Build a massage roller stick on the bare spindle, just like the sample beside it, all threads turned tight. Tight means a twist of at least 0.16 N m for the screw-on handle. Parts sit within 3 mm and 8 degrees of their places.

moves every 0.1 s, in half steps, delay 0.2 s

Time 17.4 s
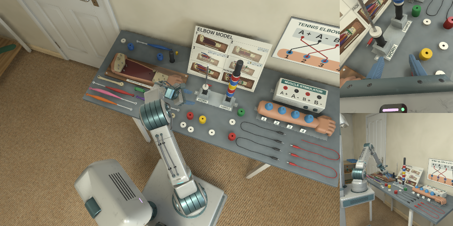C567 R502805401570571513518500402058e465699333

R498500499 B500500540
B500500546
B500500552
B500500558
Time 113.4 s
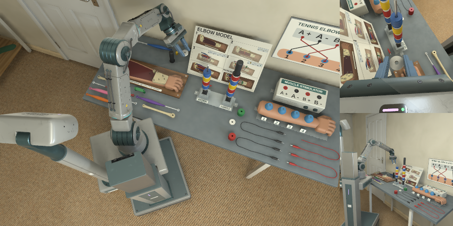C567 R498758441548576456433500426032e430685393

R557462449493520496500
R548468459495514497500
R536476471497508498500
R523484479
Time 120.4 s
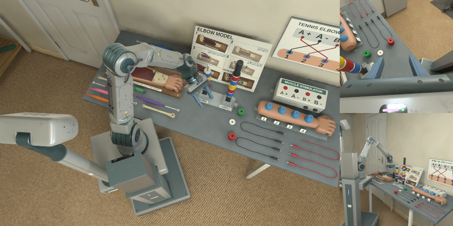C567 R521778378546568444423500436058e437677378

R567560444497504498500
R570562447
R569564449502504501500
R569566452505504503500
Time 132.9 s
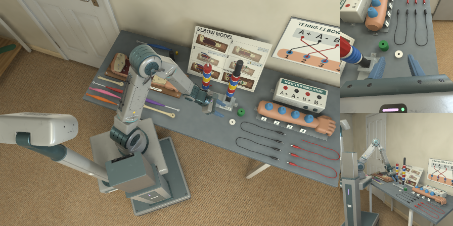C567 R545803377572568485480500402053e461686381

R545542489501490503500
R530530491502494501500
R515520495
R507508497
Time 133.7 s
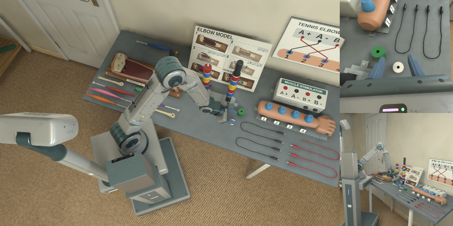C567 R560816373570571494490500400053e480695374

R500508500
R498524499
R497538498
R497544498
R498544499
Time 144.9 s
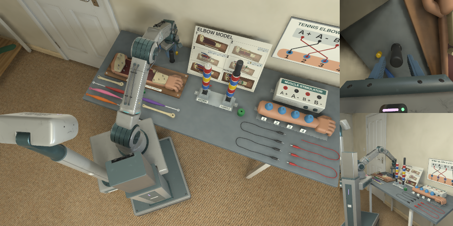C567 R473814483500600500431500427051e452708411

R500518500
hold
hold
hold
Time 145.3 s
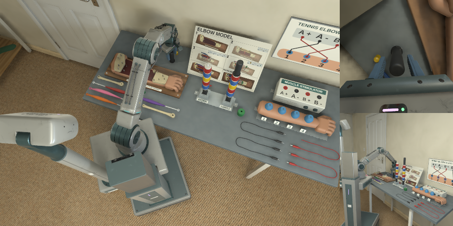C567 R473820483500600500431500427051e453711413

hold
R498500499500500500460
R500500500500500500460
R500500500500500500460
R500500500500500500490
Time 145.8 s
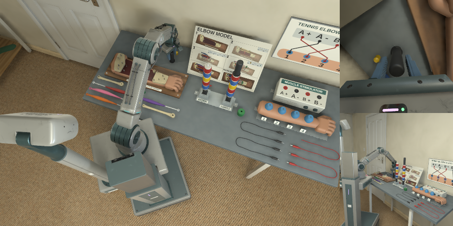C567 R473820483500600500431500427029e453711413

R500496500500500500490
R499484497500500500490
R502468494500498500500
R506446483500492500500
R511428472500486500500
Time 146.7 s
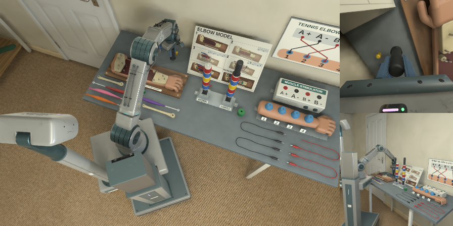C567 R475805477500600500438500421028e452701405

R521412438498468499500
R521414438498468499500
R520416437500468500500
R518416435499468502500
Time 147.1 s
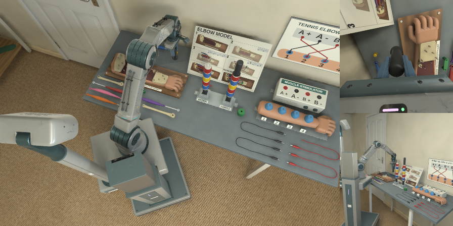C567 R480786465502600500456500410028e452688391

R517412437499468502500
R518412440499470502500
R518412443501472503500
R521414442500472504500
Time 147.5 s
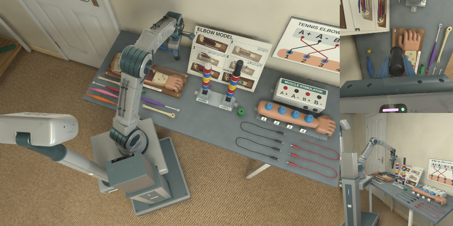C567 R484768452501600500478500402028e450679376

R527416439500472504500
R535420439499470502500
R546430437499468502500
R559444435499466502500
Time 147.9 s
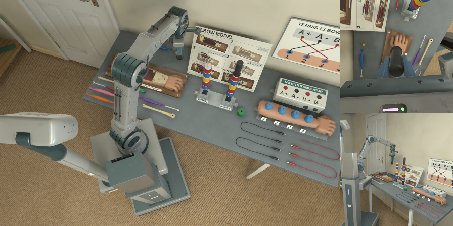C567 R489750439499600500499500400028e446673364

R575464436500464500500
R582480439501466498500
R578488446499472497500
R565488454499480497500
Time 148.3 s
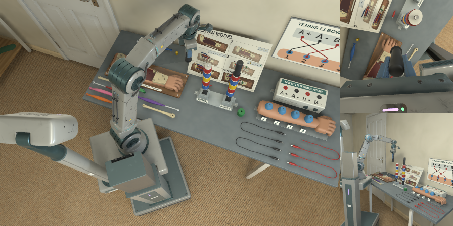C567 R501738426498600500524500403028e446671358

R541490470
R519490481500496500500
R505492492
R502496497
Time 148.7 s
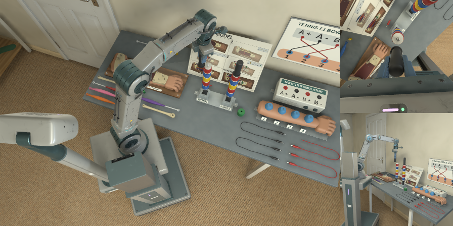C567 R514736416500600500538500407028e450672356

R501498498
hold
hold
R513498506501492498500
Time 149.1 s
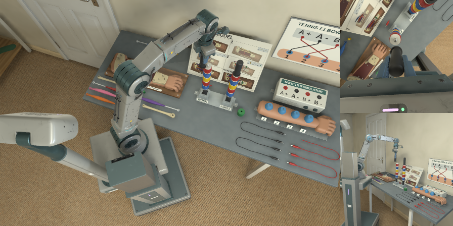C567 R515735415499600500539500408028e450672356

R524498511501486498500
R528500511500482500500
R524502511500482500500
R518500509500484500500
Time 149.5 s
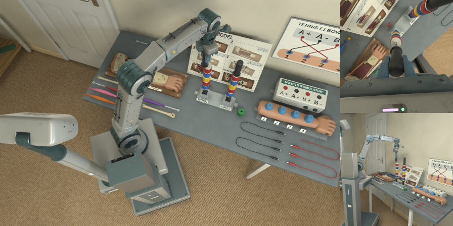C567 R518734416500600500545500410028e452673357

R513502506500488500500
R507504504500492500500e513506499
R503506502
R502508501
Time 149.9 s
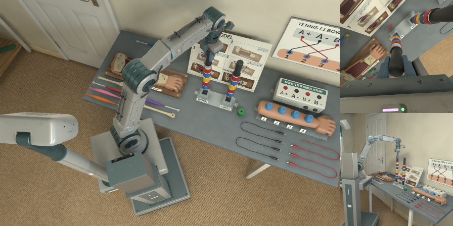C567 R522735418500600500554500416028e456675359

R500510500
R500512500
R500512500
R500514500
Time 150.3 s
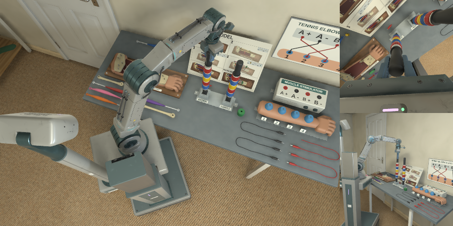C567 R522737418500600500554500416028e457675359

R500512500
hold
hold
R500504500
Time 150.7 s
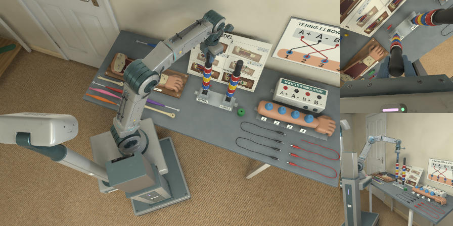C567 R522739418500600500554500416028e457675359

hold
R500504500500506500500
R500504500500538500500
R500504500500574500500
R500504500500598500500
R502504501500608500500
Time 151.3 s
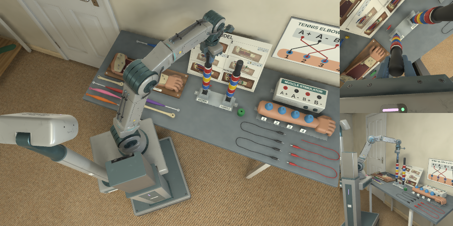C567 R522739418500600500545500411028e456675359

R502504501500612500500
R502504501500612500500
R500504500500612500500
R500504500500614500500
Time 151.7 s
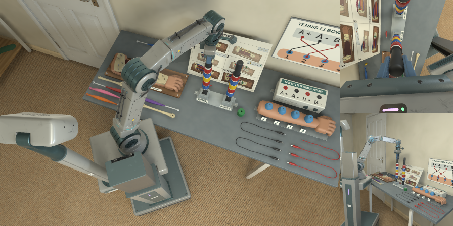C567 R522739418500600500473500404028e455675361

R500504500500614500500
R502504501500614500500
R501504503500612500500
R501504503500612500500
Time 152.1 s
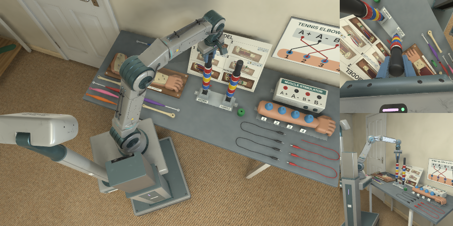C567 R522739418500600500412500453028e453675363

R500504500500612500500
R500504500501614498500
R500504500501614498500
R502504501500612500500
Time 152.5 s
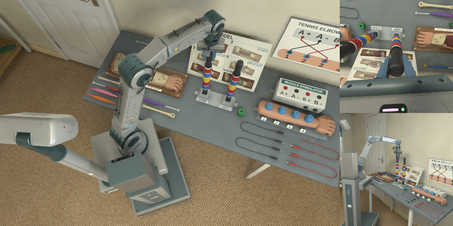C567 R522739418500600500405500530028e452675365

R502504501500612500500
R502504501500612500500
R500504500500614500500
R502504501500614500500e497500505
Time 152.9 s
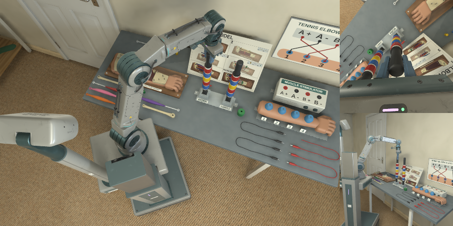C567 R522739418500600500456500590028e450676367

R502504501500612500500
R500504500500612500500
R499504502500614500500
R499504502498614499500
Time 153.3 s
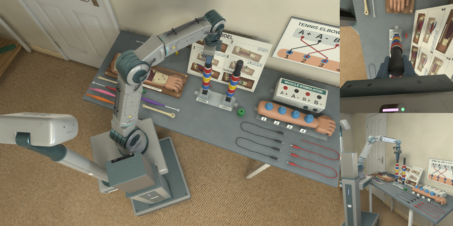C567 R522739418500600500534500594028e449676369

R502504501500612500500
R502504501500612500500
R500504500500612500500
R500504500500614500500
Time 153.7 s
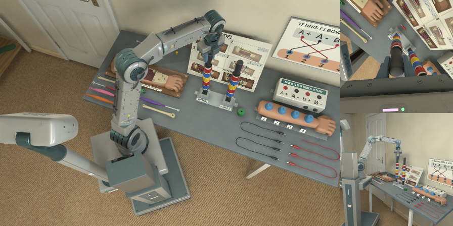C567 R522739418500600500592500540028e447676371

R500504500500614500500
R499504502499610502500
R499504502499596502500
R499504502500578500500
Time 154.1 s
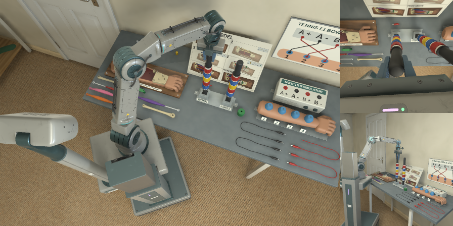C567 R522739418500600500592500461028e445677374

R500504500500546500500
R500504500500518500500
hold
hold
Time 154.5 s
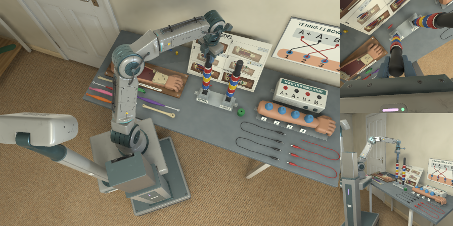C567 R522739418500600500559500419028e444678377

R500504500500500500514
hold
hold
hold
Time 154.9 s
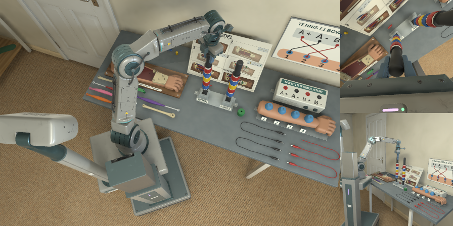C567 R522739418500600500558500418030e444678377

R500500500500494500500
R500500500500464500500
R500500500500428500500
R500500500500402500500
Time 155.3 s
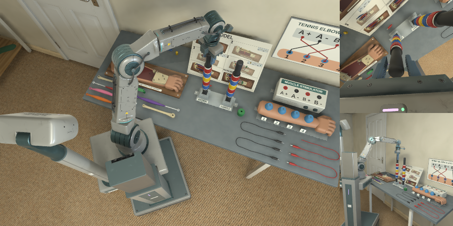C567 R522740418500600500559500419042e444678377

R500500500500392500500
R500500500500390500500
R500498500500388500500
R500498500500388500500
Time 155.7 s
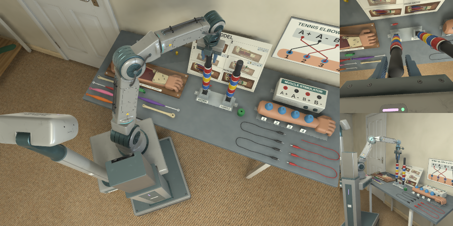C567 R522740418500600500595500470042e445677374

R500500500500388500500
R500500500500390500500
R500500500500390500500
R500500500500388500500
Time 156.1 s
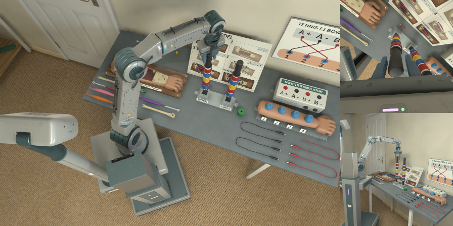C567 R522740418500600500588500548042e447676371

R500500500500388500500
R500498500500390500500
R500498500500390500500e513498484
R500500500500388500500
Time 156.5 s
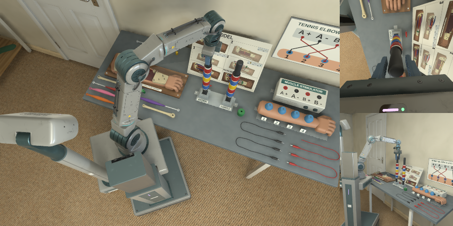C567 R522740418501600500526500597042e449676369

R501500498500388500500
R500500500500388500500
R500500500500388500500
R500500500500390500500
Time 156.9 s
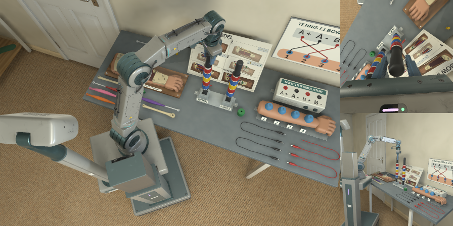C567 R522739418500600500448500586042e451675366

R500500500500390500500
R500500500498388499500
R500500500498388499500
R498500499500388500500
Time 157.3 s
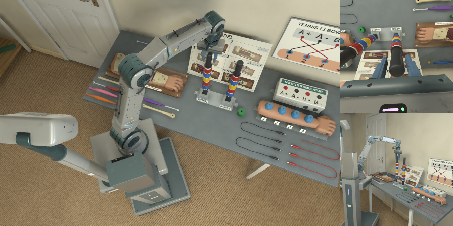C567 R522739418500600501402500522042e452675364

R498500499500390500500
R500498500500390500500
R499498502500388500500
R500500500500388500500
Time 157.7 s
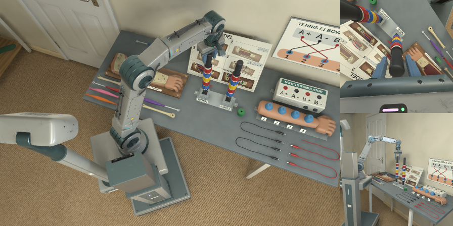C567 R522739418500600500417500445042e453675363

R500500500500388500500
R500500500500390500500
R500500500500392500500e513502487
R500500500500404500500
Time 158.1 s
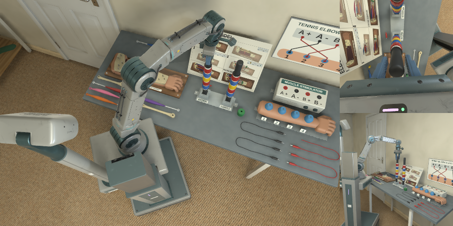C567 R522739418500600500483500402042e455675361

R501500498500424500500
R500500500500456500500
R500500500500484500500
hold
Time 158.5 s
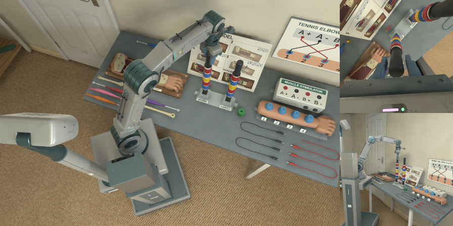C567 R522739418500600500549500413042e457675359

hold
R499500502500500500460
R500500500500500500460
R500500500500500500470
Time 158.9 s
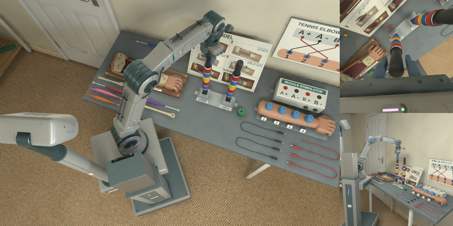C567 R522739418500600500555500417042e457675359

hold
R500500500500506500500
R500500500500538500500
R500500500500574500500
R500500500500598500500
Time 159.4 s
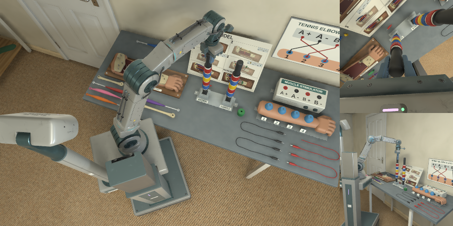C567 R522739418500600500554500416028e457675359

R500500500500606500500
R500502500500610500500
R500502500500612500500
R500502500500612500500
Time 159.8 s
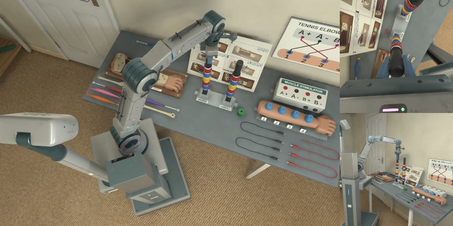C567 R522739418500600500494500400028e456675360

R499502502500612500500
R499502502500612500500
R500502500500612500500
R500504500501612498500
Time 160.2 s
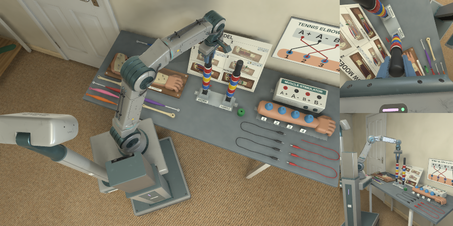C567 R522739418500600500423500436028e454675362

R502504501501610498500
R502504501500610500500
R502504501500612500500
R502504501501612498500
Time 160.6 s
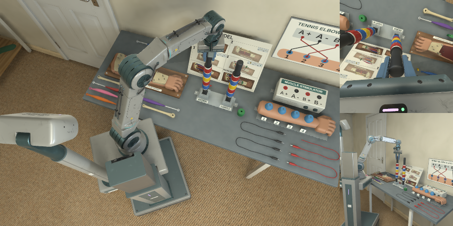C567 R522739418500600500401500511028e452675364

R500504500501612498500
R502504501500612500500
R502504501500612500500
R502504501500612500500e497500505
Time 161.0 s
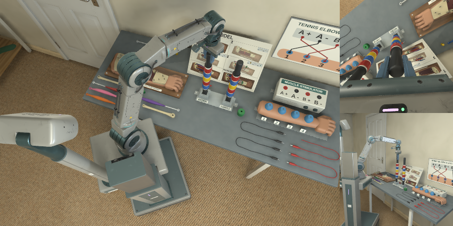C567 R522739418500600500439500579028e450675366

R500504500498610499500
R501504498500610500500
R500504500500612500500
R500504500500612500500
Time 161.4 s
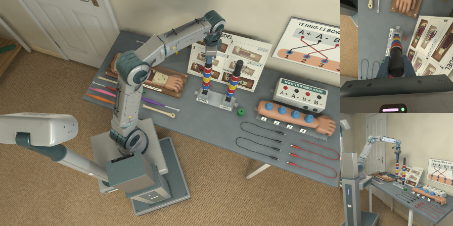C567 R522739418500600500515500599028e449676368

R502504501500612500500
R502504501500612500500
R500504500500612500500
R500506500500612500500
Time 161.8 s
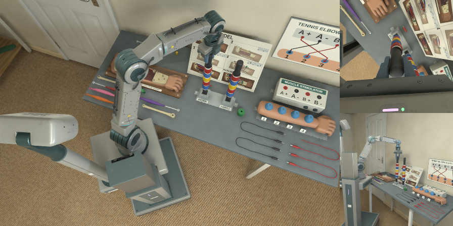C567 R522740418500600500582500558028e448676371

R500506500499612502500
R500506500499610502500
R500506500499608502500
R500506500500596500500
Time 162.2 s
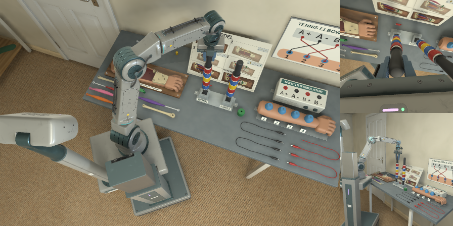C567 R522740418500600500598500480028e446677374

R500506500500578500500
R500506500499546502500
hold
hold
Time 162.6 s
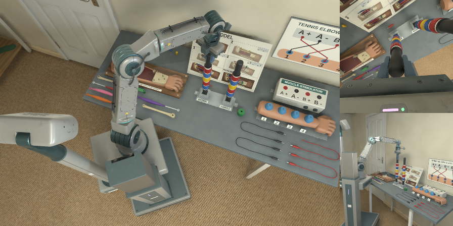C567 R522740418500600500563500423028e444678377

hold
R500506500502498501514
hold
R500504500
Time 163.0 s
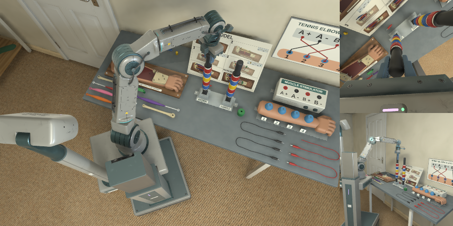C567 R522740418500600500557500418028e444678377

R498500499500500500500
R498498499500480500500
R500498500500444500500
R503500499500412500500
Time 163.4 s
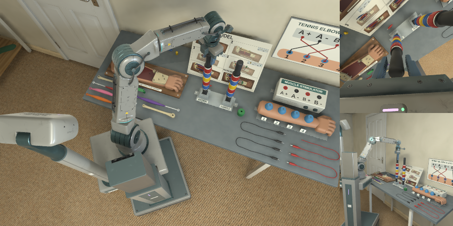C567 R522740418500600500559500419042e444678377

R500500500500396500500
R500500500500390500500
R500500500500390500500
R500500500500390500500
